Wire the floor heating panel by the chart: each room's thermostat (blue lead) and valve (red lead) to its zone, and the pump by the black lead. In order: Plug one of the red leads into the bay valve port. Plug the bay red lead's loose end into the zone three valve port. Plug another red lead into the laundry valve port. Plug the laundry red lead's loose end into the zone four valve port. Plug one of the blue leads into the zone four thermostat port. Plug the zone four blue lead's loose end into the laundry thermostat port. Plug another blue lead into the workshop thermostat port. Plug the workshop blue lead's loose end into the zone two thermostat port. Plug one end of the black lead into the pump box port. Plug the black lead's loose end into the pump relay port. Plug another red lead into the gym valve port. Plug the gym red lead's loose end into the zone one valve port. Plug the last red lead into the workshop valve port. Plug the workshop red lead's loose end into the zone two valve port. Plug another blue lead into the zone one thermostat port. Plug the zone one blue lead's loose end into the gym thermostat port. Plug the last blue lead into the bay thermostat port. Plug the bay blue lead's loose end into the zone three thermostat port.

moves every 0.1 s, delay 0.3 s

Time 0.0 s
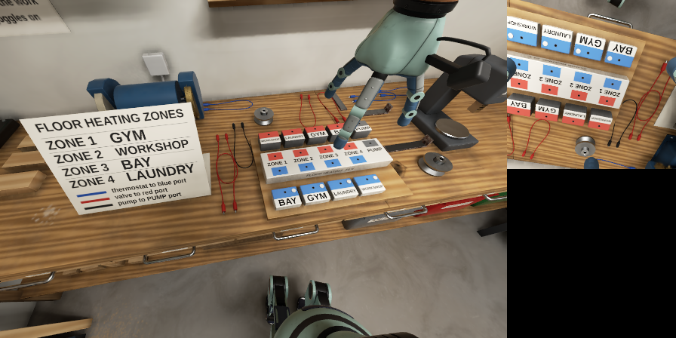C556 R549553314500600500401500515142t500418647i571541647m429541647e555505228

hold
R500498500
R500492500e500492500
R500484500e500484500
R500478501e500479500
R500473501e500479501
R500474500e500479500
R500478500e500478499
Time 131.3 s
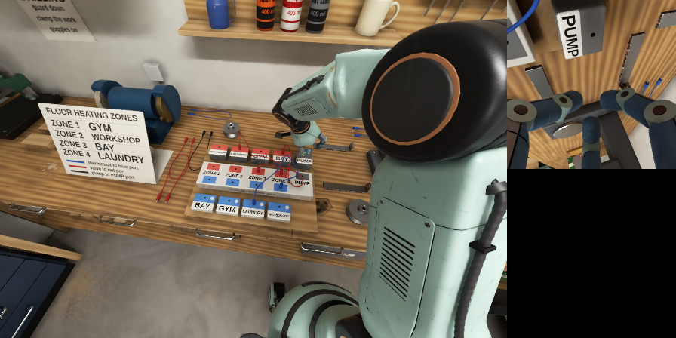C556 R558626363551583522555449566020t500482647i516509646m484509646e541523278

B527486501
R498498497500500500500 B515492500
hold
hold
hold
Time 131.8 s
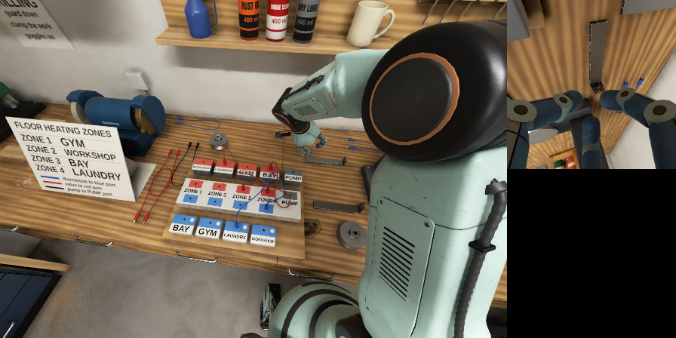C556 R557626363551583521555449567020t500482647i516509646m484509646e542523279

hold
hold
hold
hold
R505502503499500500500
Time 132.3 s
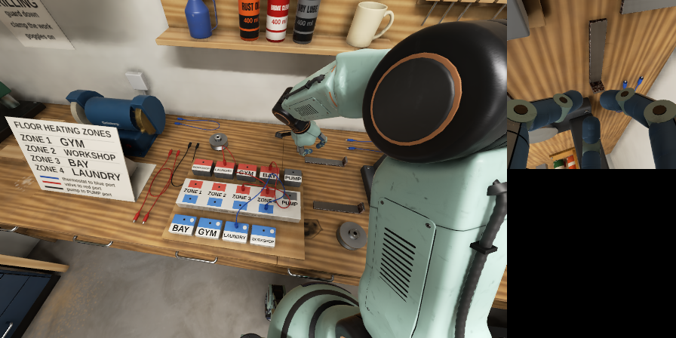C556 R558625363551583521555449567020t500482647i516509646m484509646e543523281

R511505507498499500500
R521510513497498500500
R530515518495497500500
R540519524493497500500
R547521528492497499500
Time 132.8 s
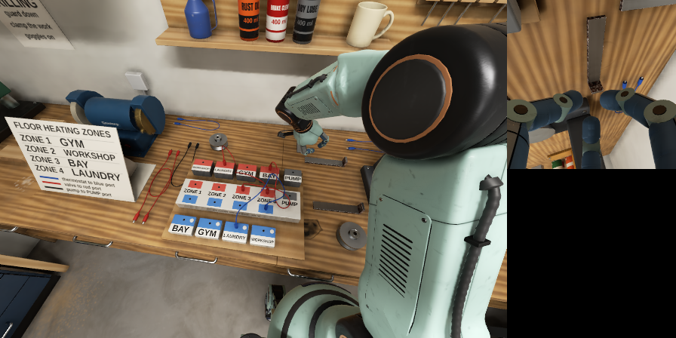C556 R561627365551584520554451568020t500482647i516509646m484509646e544524282

R552521531492497499500
R553518533492496499500
R554514534492497498500
R553512534492498498500
R548512531492498498500
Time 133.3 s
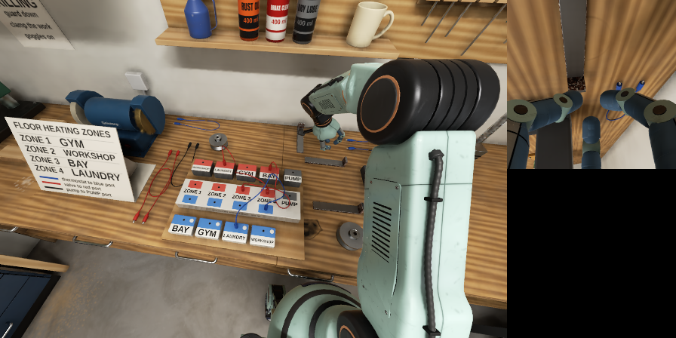C556 R585637379550586510550461577020t500482647i516509646m484509646e553536296

R541513527493498498500
R530514520496499498500
R519513513498499498500
R509510507499499499500
R503508502
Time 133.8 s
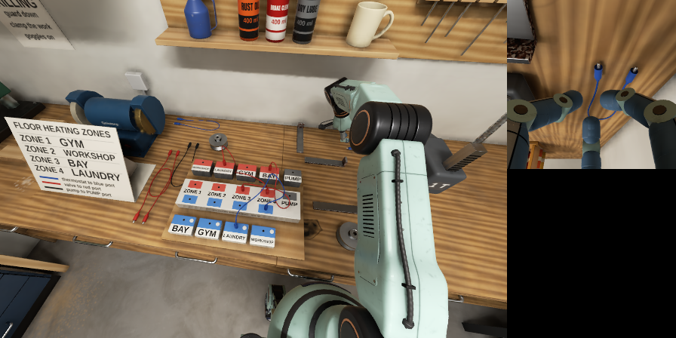C556 R611644394552585499547473584020t500482647i516509646m484509646e565561312

R500505501
hold
R500500500
hold
R501501500
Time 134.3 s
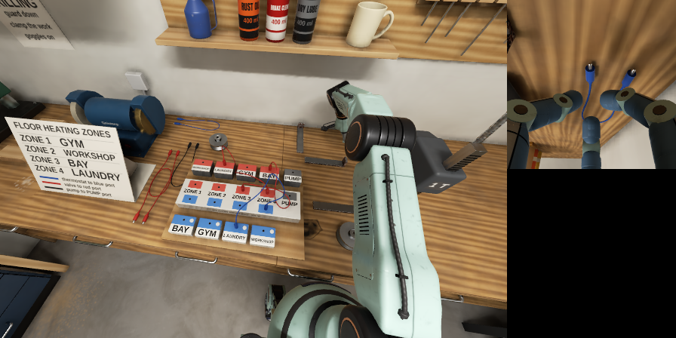C556 R614649396553585498546474585020t500482647i516509646m484509646e568571315

R504505500
R509510499
R515516498
R519521498
R517523498
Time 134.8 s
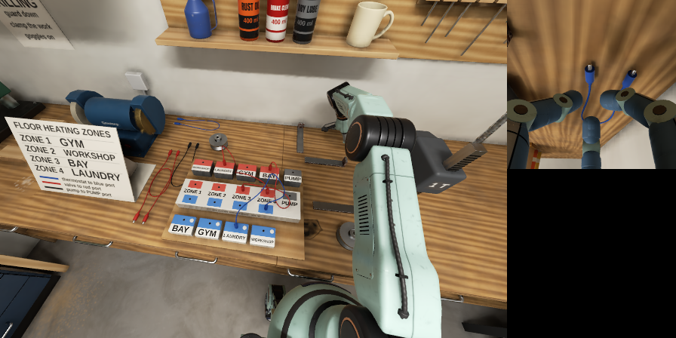C556 R616650396553585498546474585020t500482647i516509646m484509646e568571315

R511522499
R505517500
R502512500
R501508499
hold
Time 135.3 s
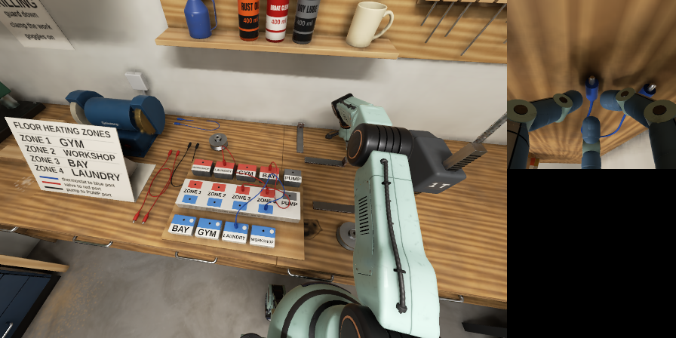C556 R623661395553585498546474585020t500482647i516509646m484509646e573578316

R500503500
hold
Rt500498501
hold
R501503501t500507501i492495501
Rt500519494i486491493
Rt500517494i487492493
Rt500511495i492492493
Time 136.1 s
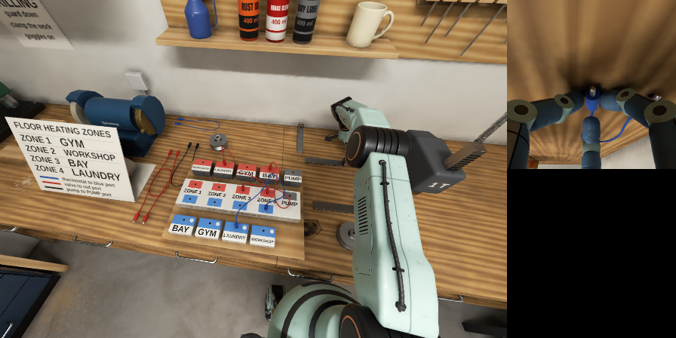C555 R623663395553585498546474585019t500483646i515509646m484509646e573580317

Rt500507497i494488494
Rt500506497
hold
hold
hold
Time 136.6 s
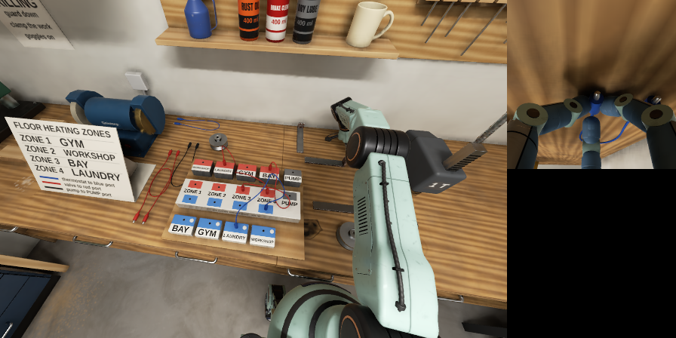C556 R623664395553585498546474585012t500491646i510511646m484509646e573581317

hold
R500498499
R499494500
R497488501
R493486501500501499500
R485490501
R476494502500502500500
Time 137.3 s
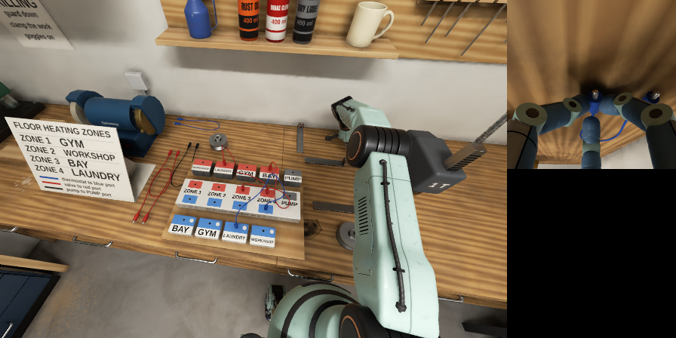C556 R623662395553585498546474585013t500490646i511510646m484509646e573580317

R470498502500503500500
R469500502
R468501503499502500500
R468501502499503500500
R468501502500503500500
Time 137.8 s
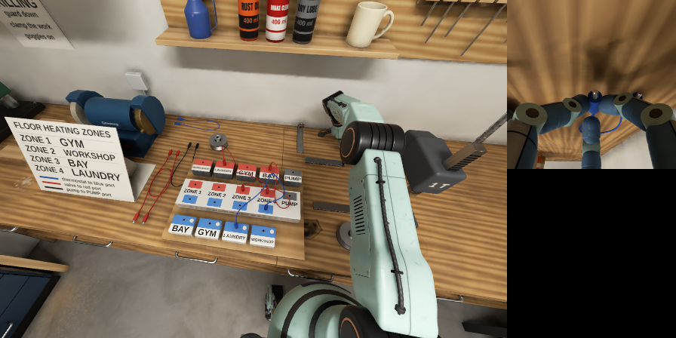C556 R612658396553584496549473583013t500490646i511510646m484509646e568577317

R468500503
R468501503500502500500
R470502503500503500500
R474504502
R481505501500502501500
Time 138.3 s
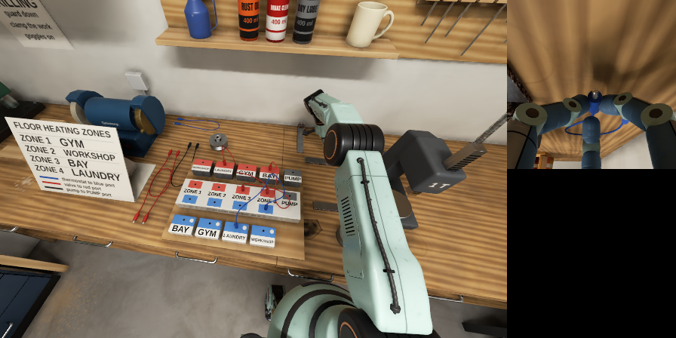C556 R595658398553584494552473581013t500490646i511510646m484509646e559579319

R489509501
R496511500
R499509500
R500506500
hold
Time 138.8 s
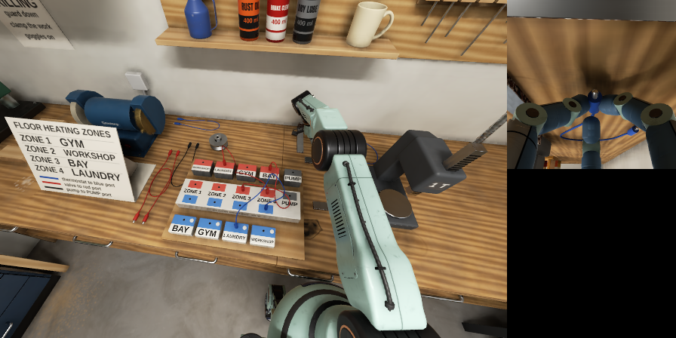C556 R584662399552585492555473579013t500490646i511510646m484509646e553585320

hold
hold
Rt500505497i494493496
Rt500502499i498497499
Rt500499500i501500500m499501500
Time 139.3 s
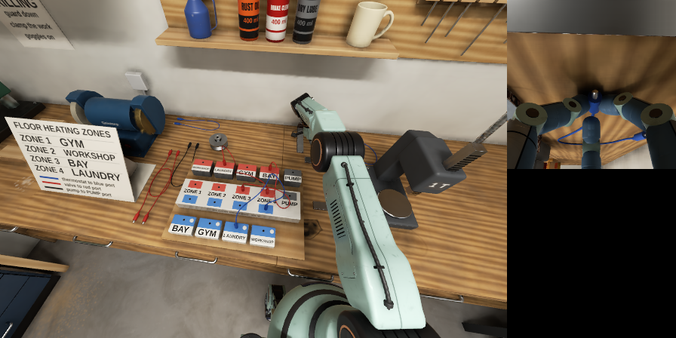C556 R584664399552585492555473579013t500490646i511510646m484509646e553586320

Rt500497500i503501500m497502500
Rt500495500i504502500m496502500
Rm499500500
Rm502499500
Rt500497501i500499500
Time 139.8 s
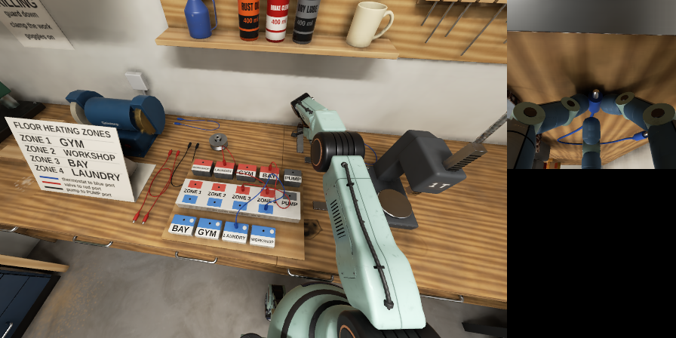C556 R584664399552585492555473579017t500488646i513512646m482510646e553586320

Rt500497501i500499500
hold
Rt500497501
Rt500497501
hold
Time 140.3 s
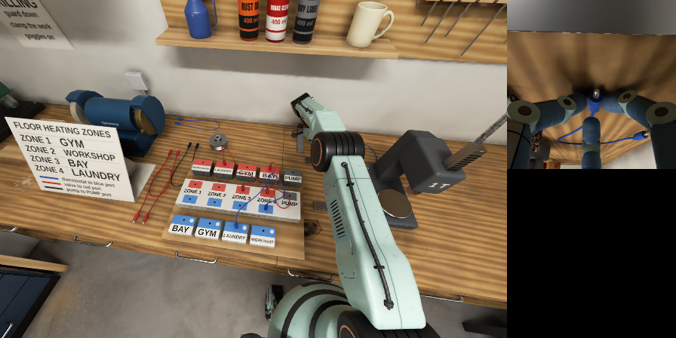C556 R584664399552585492555473579019t500486645i515512646m483509646e553586320

hold
R500498500t500497502
R500495499500501500500
R499490496500506503500t500498501
R499487492501511506500t500497499i501499500m499500500
R499484487502518509500t500498499i502499500
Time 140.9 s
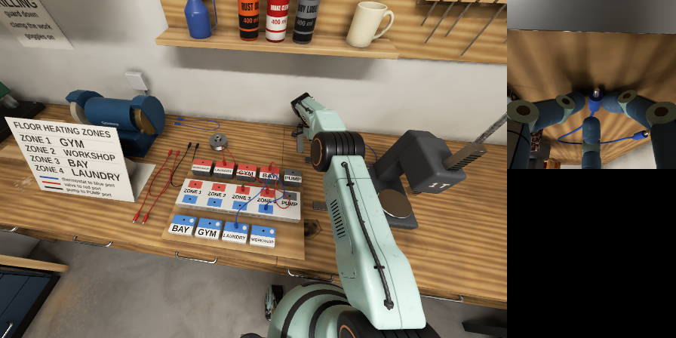C556 R584663398552585492555473579020t500483647i515512646m484509646e553586320

R498483482503524513500i502499500
R496483477504529516500
R497484473506533518500m500501500
R497485473508534519500
R498485475510534519500i500499500
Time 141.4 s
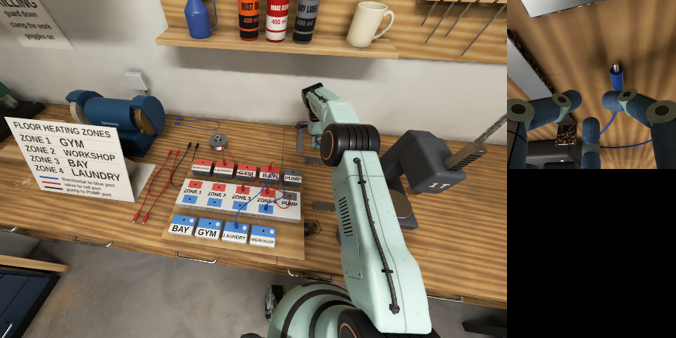C556 R582656391534592482580482557023t500481646i516511646m483509646e557579319

R503487485510533518500
R509488498509531519500
R517490513508529521500
R522492524508526520500
R524498529508520518500
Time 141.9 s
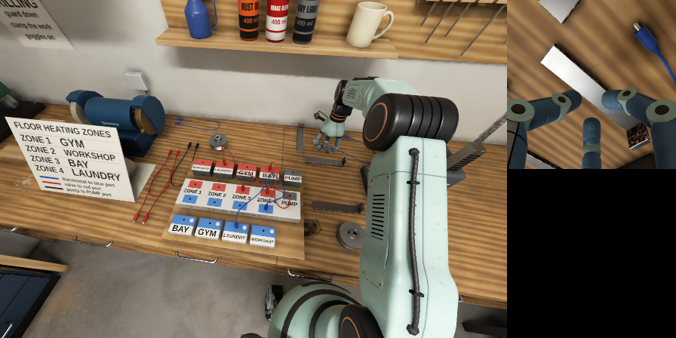C555 R581649381492599491600508500023t500481646i517510646m483510646e569555309

R521503529507514515500
R516507522506508511500
R510508513505504506500
R505508506503502503500
R501507502
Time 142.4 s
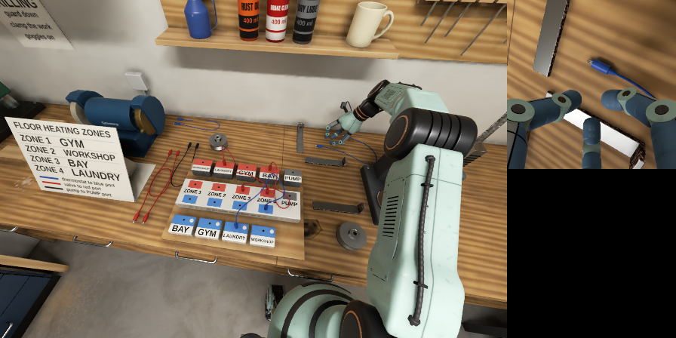C556 R591647394462591512585540467023t500481646i517510646m483510646e583563308

hold
hold
hold
Rt500493500
hold
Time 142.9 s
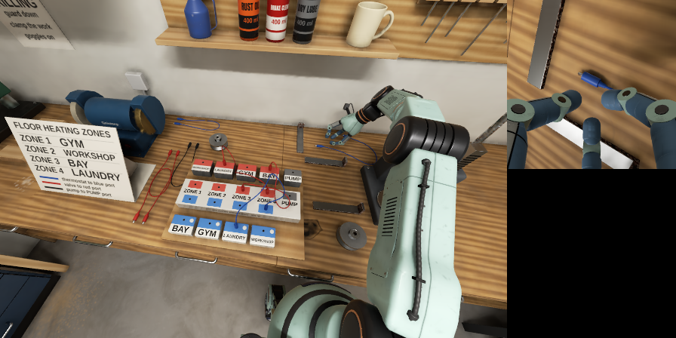C556 R593650396458589517583545467023t500481646i517510646m483510646e587569309

hold
hold
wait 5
R496508502
R492517504500501500500
R490525506500502500500
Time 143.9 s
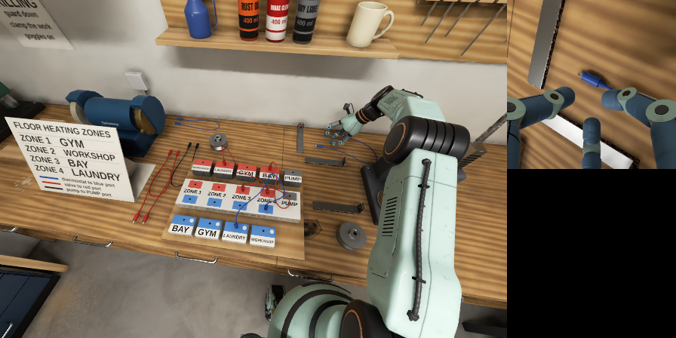C556 R593650396458589517583545467028t500474646i517510646m483510646e587568309

R490527506
R493524504501501500500
R497518502
R499512500
R500506500
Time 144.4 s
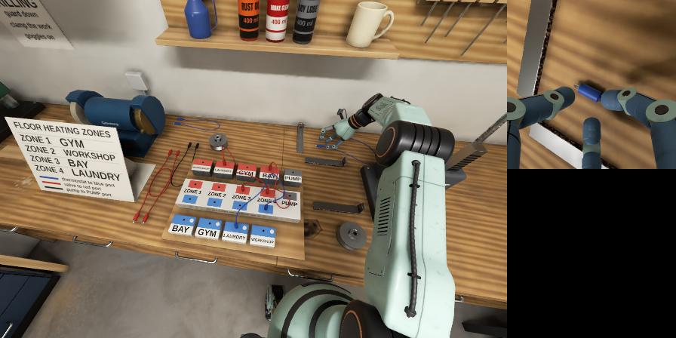C556 R589659398458589517582545466028t500474646i517510646m483510646e585574311

R500505500i501501501m499501501
Ri501502501
hold
hold
Ri487494495m513494496
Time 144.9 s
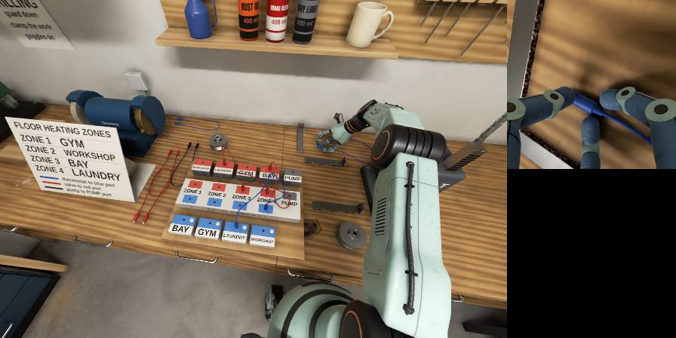C555 R588664399459589518582545466026t500474646i516508646m483508645e585576312

Ri485493493m515493493
Ri487494494m512495495
Ri492497496m508497496
Ri493499497m508498497
Rm509498496
Rt500501501
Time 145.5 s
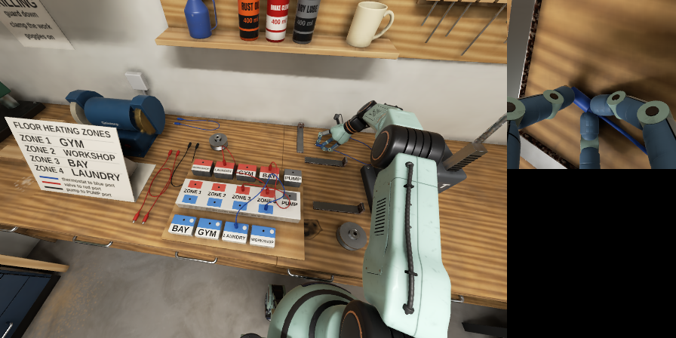C556 R588665399458589518582545466014t500473646i509503642m491503643e585577312

Rt500502500m509498496
Rt500503500
hold
R500500500
hold
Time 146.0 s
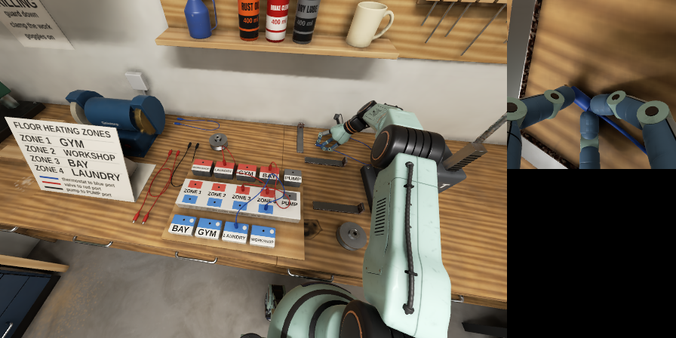C556 R588665399458589518582545466013t500474647i509503643m492502643e585577312

R500499500
R500495500
R500488500
R500481500t500498500
R500477500
R500485500
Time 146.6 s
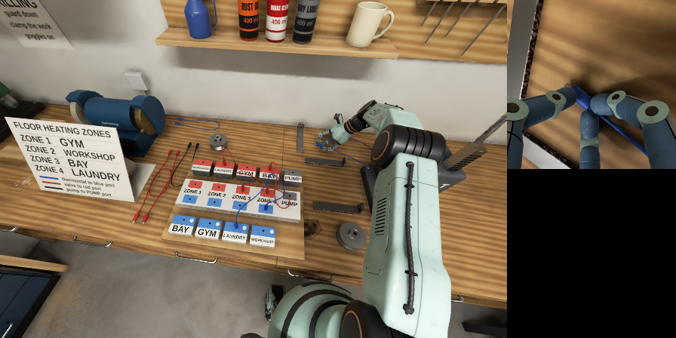C556 R588664399458589518582545466012t500476647i509503643m492502643e585576312

R500495500
hold
hold
Rt500505500
hold
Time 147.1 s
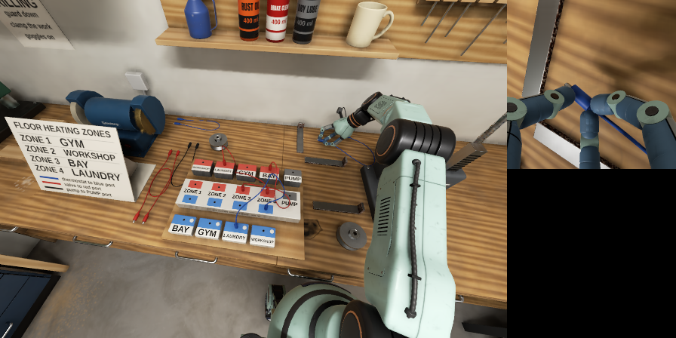C556 R588656399459589518582545466013t500474647i509503643m492502643e585572311

hold
hold
hold
hold
hold
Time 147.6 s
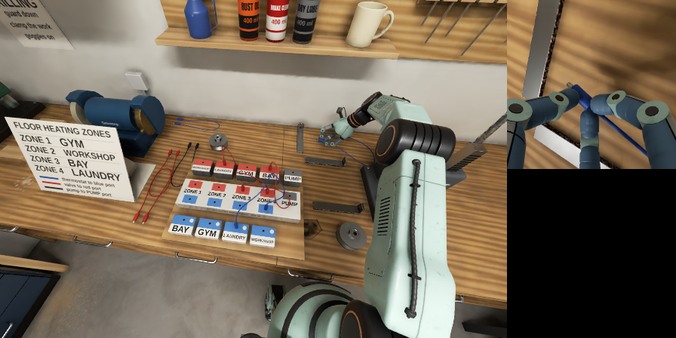C556 R588656399458589518582545466010t500478647i509503643m492502643e585572311

hold
hold
Rt500508500i484493489m515494489
Rm515493489
Rm515494489
Rt500508498i485496490m516496489
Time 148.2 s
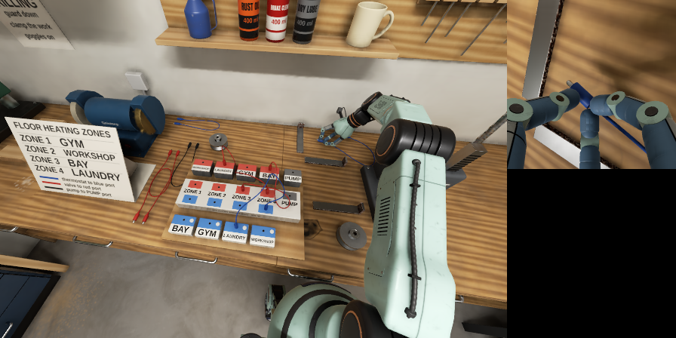C556 R588656399458589518582545466008t500479647i508503643m493502643e585572311

Rt500511497
Rt500513495
Rt500512495
hold
hold
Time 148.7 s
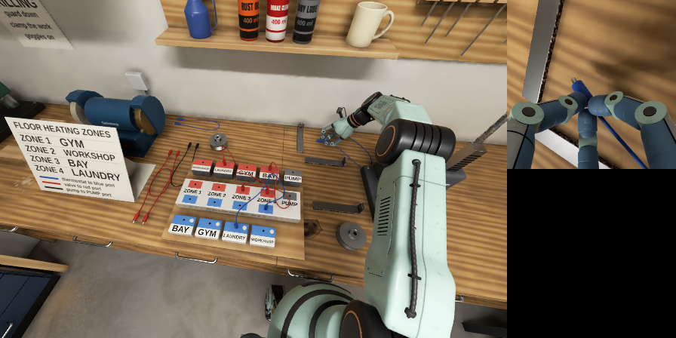C556 R588656399458589518582545466003t500487648i508501642m493500642e585572311

R500496499
R499491497
R497482491499500500500
R495475485
R493466477
R491460470499500499500
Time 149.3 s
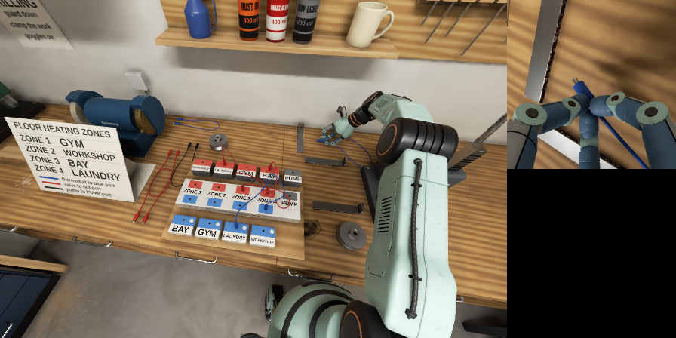C556 R588654398458589518582545466001t500489647i508503642m493501642e585570310

R490456466498500499500
R489456465
R489456464498500500500
R488456463498500499500
R488456464498499499500
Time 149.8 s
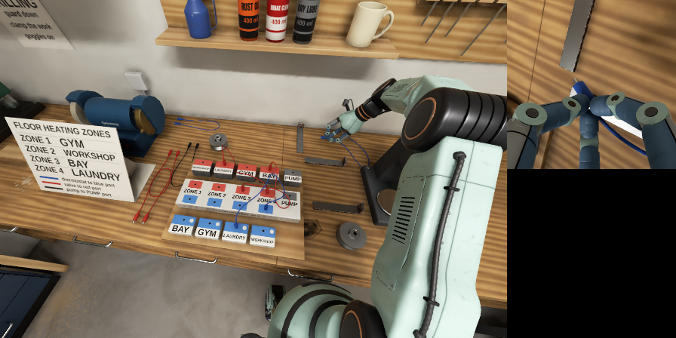C556 R584636386459590517582544465001t500489647i508503642m493501642e580546300

R488455464
R489456464497499500500
R489455463
R489456464498500499500
R489455464498500499500
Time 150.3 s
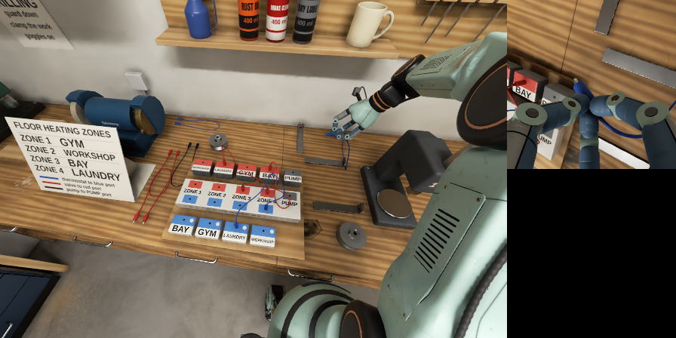C556 R577613366461591516583543464001t500489647i508503642m493501642e573524281

R489456464
R489456464498499500500
R489456464497499499500
R488459467497499498500
R483466476496498495500
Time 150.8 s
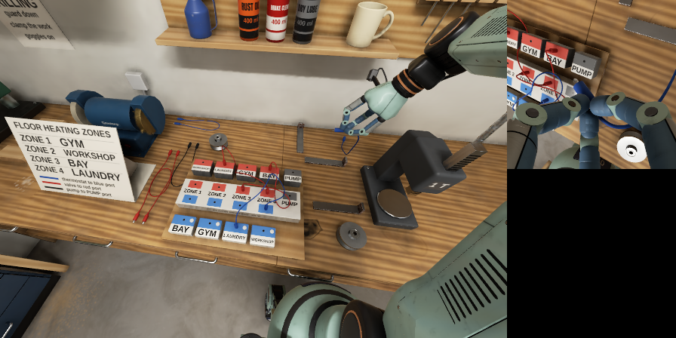C556 R571589347462591514584541463001t500490647i508503642m493501642e564511259

R478476486493496490500
R470491500490494484500
R464502512489492478500
R461513517489491474500
R459519514489491473500
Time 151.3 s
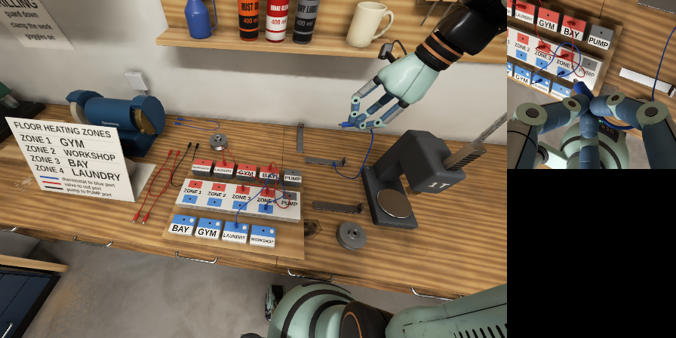C555 R563570332470595507588531463001t500490647i508503642m493501642e557506244

R463522500489493474500
R468521485491495475500
R474520468493498477500
R477519456494500480500
R479521452494501482500
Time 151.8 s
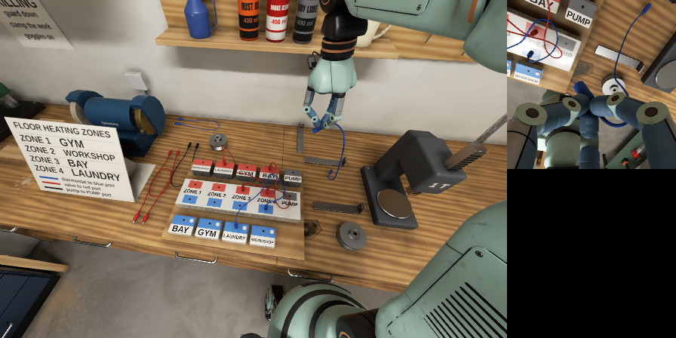C556 R544577335516597485595480475001t500490647i508503642m493501642e550511259

R479524456494502484500
R476529461495503487500
R473535466496503490500
R472539473496503493500
R471543478496503496500
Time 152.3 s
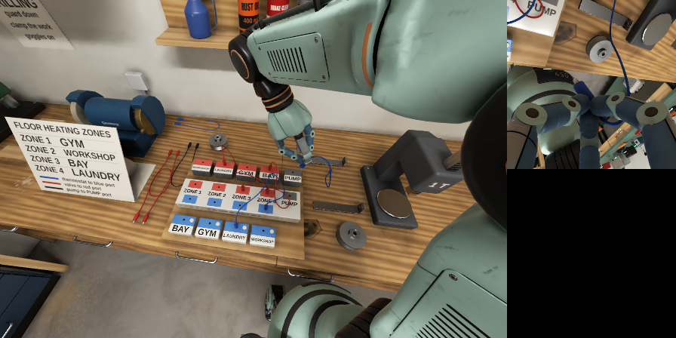C555 R532588315551582474581444480001t500490647i508503642m493501642e541511259

R470545480497503497500
R472544482498503498500
R476542484499503499500
R481542487499503499500
R489539492
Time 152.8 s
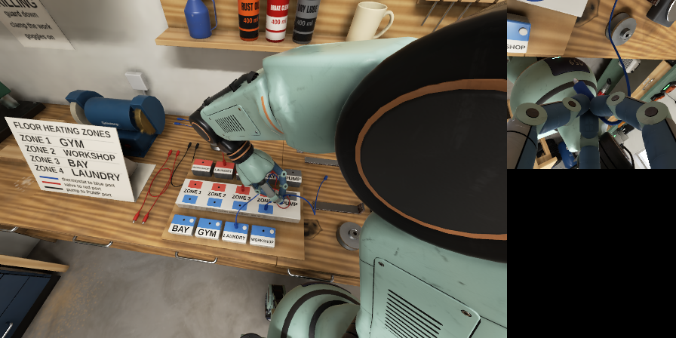C556 R516609300560573467571432481001t500490647i508503642m493501642e527517266

R494537496
R497532498
R499525499
R500517500500500500500
R501511500
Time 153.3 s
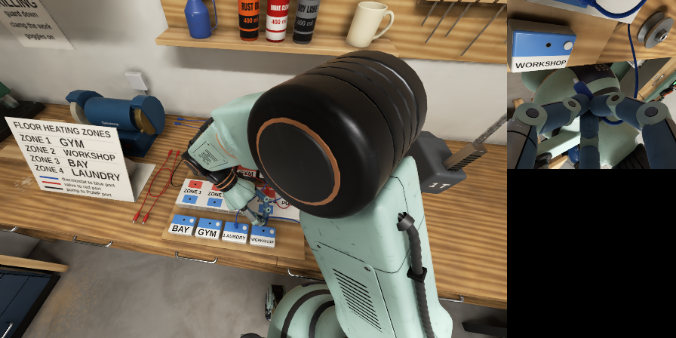C556 R507631294561570464569430480001t500490647i508503642m493501642e515527274

R500505500
hold
hold
hold
hold
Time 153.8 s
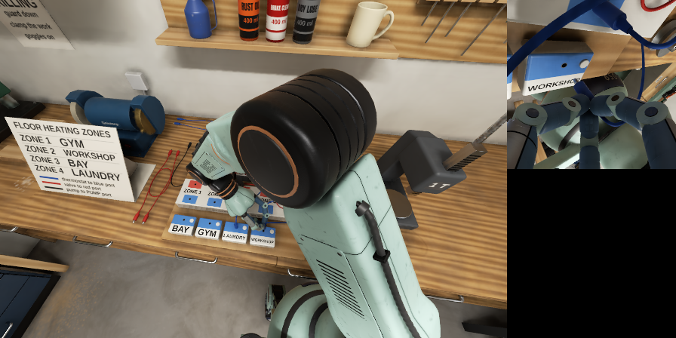C556 R507640294561570464568430480001t500490647i508503642m493501642e512531278

hold
hold
hold
hold
hold
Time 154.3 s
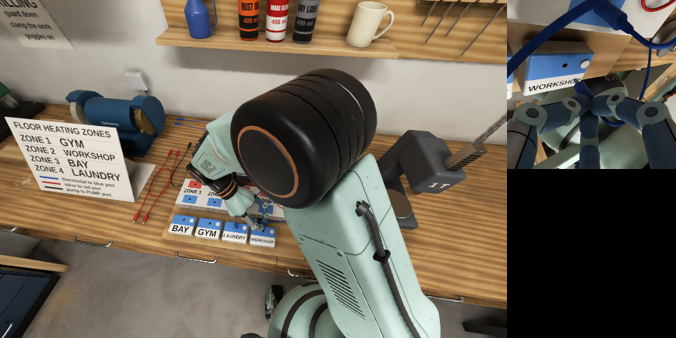C556 R507640294561570464569430480001t500490647i508503642m493501642e512531278

hold
hold
hold
hold
hold
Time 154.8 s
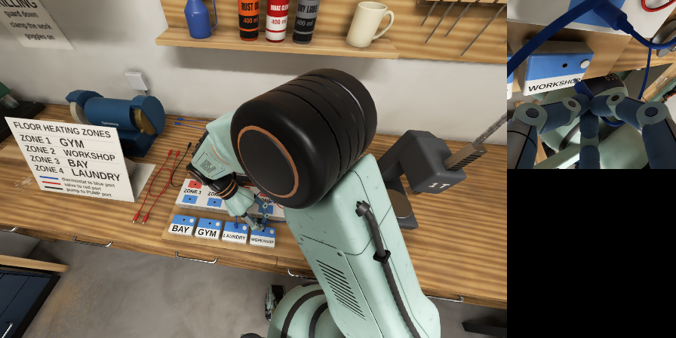C556 R507640294561570464569430480001t500490647i508503642m493501642e512531278

hold
hold
hold
R500503500
R500507500
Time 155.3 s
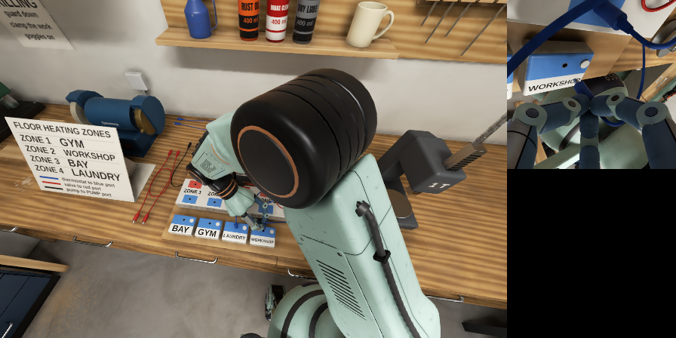C556 R507640294561570464569430480001t500490647i508503642m493501642e512531278

R500511499501500500500
R500512499
R500510499501500500500
R500508500
R500506500
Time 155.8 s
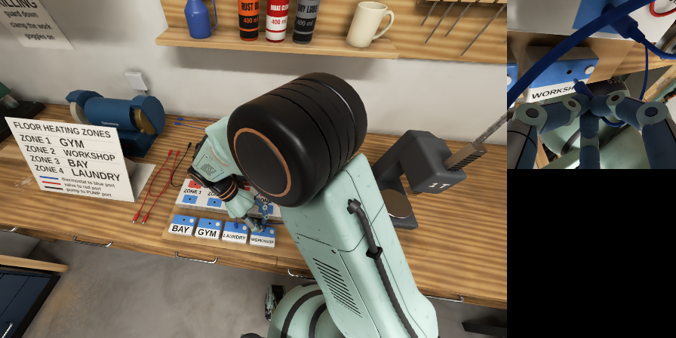C556 R507643294561571464568430479001t500490647i508503642m493501642e511533279

R500504500
Rt500493500
R501502500t500489500
Rt500487501
Rt500494501
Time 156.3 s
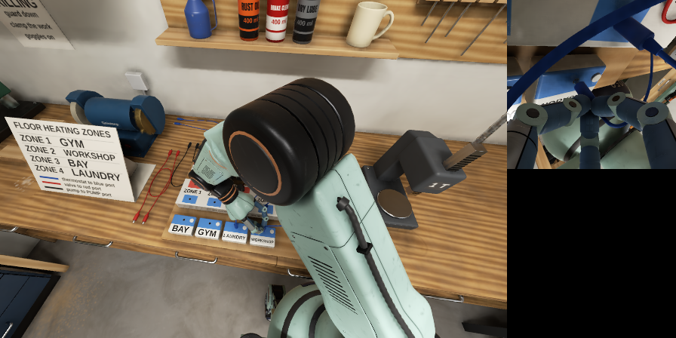C556 R507647294561571465568430479001t500490646i508504643m493502643e509534280

Rt500503500
Rt500507500
R500502500
R499504501
R499505501
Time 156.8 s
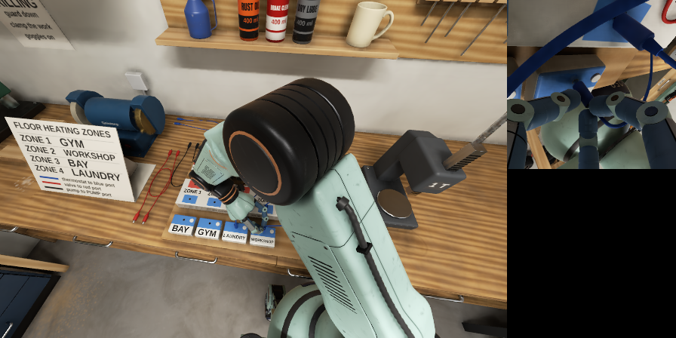C556 R507647294561571465568430479007t500481647i508502642m493500642e509535280

R499506500
R500507500
R500507500t500501500
hold
hold
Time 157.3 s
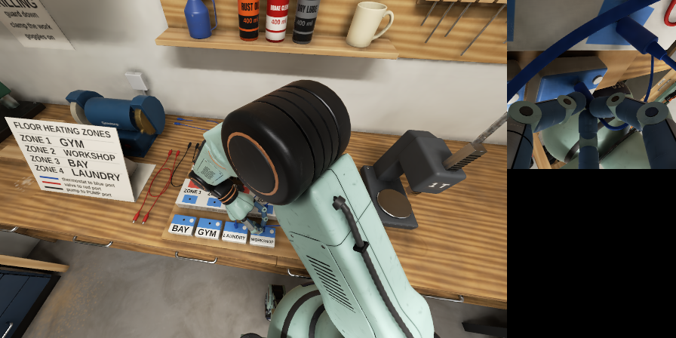C556 R507648294561571465568430479004t500485647i507503641m492501642e509535280

R500501500t500501500
R500500500t500502499
R500499500t500503499
R500498500
hold
R499498500
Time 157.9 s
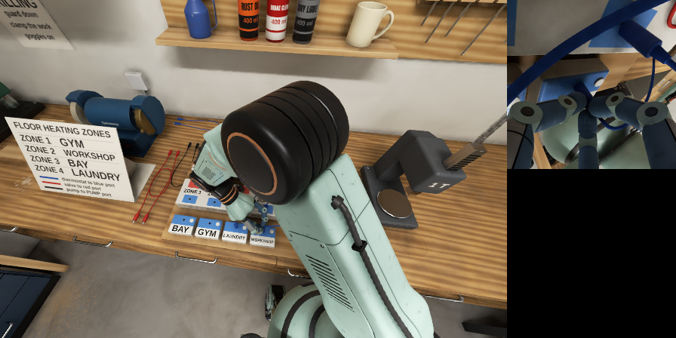C556 R507648294561571465568430479004t500486647i507502641m492500642e509536281

Rt500502499
Rt500503498
Rt500494499i506508504m495507503
Ri512512506m486513506
Rt500493500i514514507m484515506
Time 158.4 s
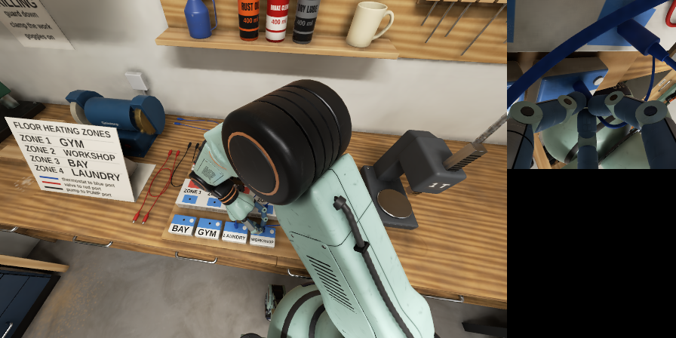C556 R507648294561571465569430479004t500485647i508501641m493499642e509535280

Rt500498500i509506503m491508503
Ri501500500m499501500
Rt500501500i498497499
hold
Rm502499500
